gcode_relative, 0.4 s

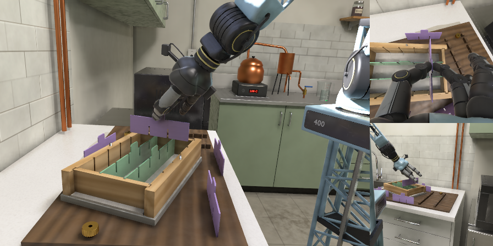R 621 -189 168, 37 -53 -76, -74 -67 10, 0, tips 0 -10 175, 30 95 176, 0 10 177, -30 103 174. Camera 865 461 331, -42 -87 -26, -90 42 6

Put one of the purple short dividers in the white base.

G91 G1 X1.3 Y2.9 Z-13.1 A0.0 B0.0 C0.0 S0.3
M100 (middle) 0.0 -1.4 -0.8
